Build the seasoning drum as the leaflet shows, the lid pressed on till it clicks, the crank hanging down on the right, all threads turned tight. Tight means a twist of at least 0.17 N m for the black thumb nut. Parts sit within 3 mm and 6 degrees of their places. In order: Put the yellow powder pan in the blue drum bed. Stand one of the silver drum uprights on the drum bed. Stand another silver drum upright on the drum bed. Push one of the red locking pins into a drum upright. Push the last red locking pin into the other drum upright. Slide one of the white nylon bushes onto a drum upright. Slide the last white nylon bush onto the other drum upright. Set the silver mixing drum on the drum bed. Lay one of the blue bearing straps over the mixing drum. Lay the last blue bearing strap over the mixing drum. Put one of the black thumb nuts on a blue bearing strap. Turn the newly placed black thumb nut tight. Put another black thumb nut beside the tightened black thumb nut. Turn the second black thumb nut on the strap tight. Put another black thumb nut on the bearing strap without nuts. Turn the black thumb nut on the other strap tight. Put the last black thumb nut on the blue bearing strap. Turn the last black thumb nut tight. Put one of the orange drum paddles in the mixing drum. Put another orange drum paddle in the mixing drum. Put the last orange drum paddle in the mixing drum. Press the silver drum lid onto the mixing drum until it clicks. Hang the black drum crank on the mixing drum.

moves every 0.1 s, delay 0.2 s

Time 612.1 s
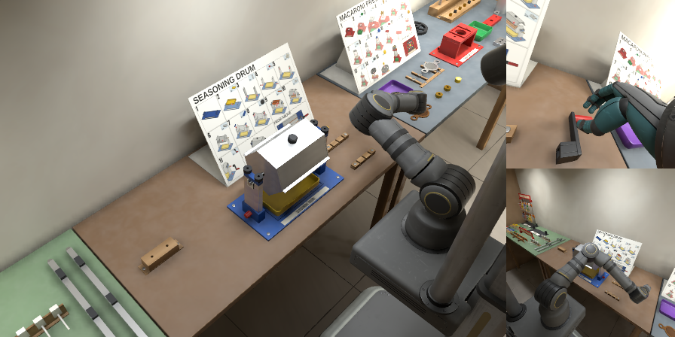C546 R597759572462591518476472593022t513522604i520556605m506556605e574694487

R498499501507460483500
R498501501509460483500
R498503501510460485500
R498503500512461486500
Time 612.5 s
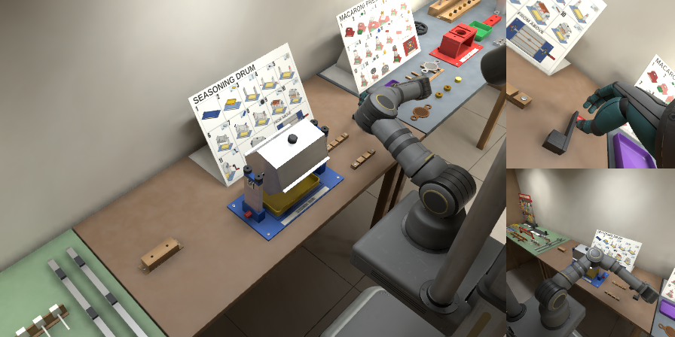C546 R597759572474596509435476572022t513522604i520556605m506556605e579698492

R499504499514461488500
R499504499515461489500
R500505499516460491500e514517510
R499505499517460492500
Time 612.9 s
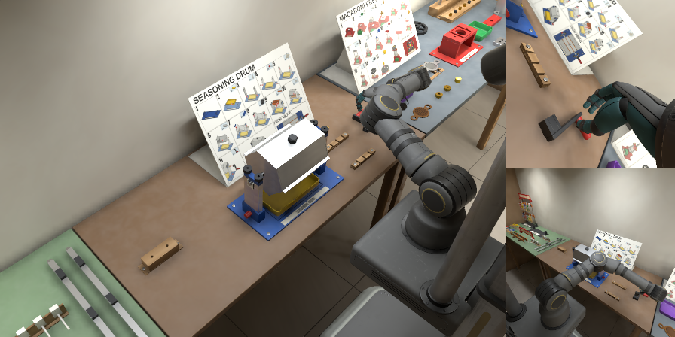C546 R597760572485598513409481536022t513522604i520556605m506556605e584702496

R500505499518460494500
R500505498518461496500
R501506498518461498500e521501509
R501506498518461500500e525498510
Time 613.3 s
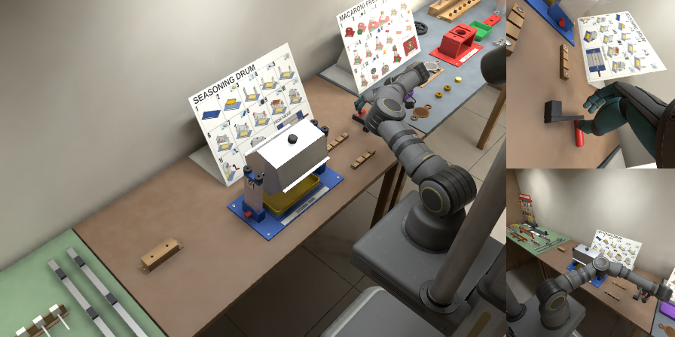C546 R597761572486596525401487492022t513522604i520556605m506556605e588707499

R502506499518463502500e528495510
R502505500516466503500e528498508
R502504500514471503500e525498506
R501503500511477503500
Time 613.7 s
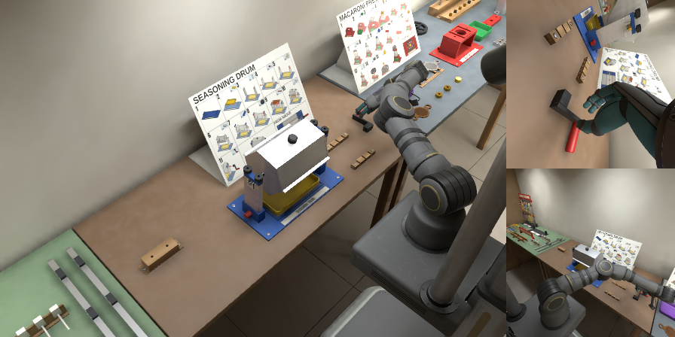C546 R597763572474590534413493451022t513522604i520556605m506556605e595708502

R501502500507484502500
R500501500504491501500
hold
R500500500501498500500
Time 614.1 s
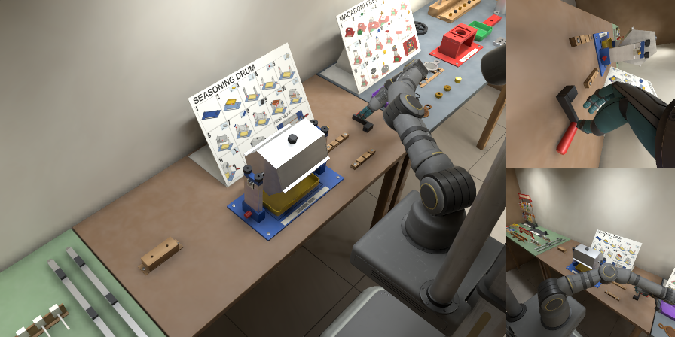C546 R597764572462585536428497431022t513522604i520556605m506556605e602708504

hold
hold
hold
hold
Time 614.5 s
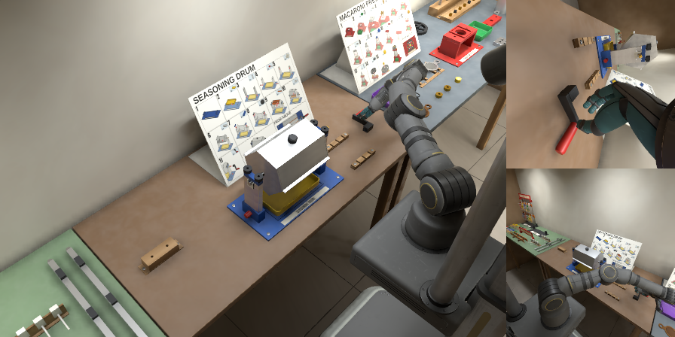C546 R597764572461585536429498429022t513522604i520556605m506556605e603708504

hold
hold
R499499499
hold
hold
R499500500
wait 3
R500508500
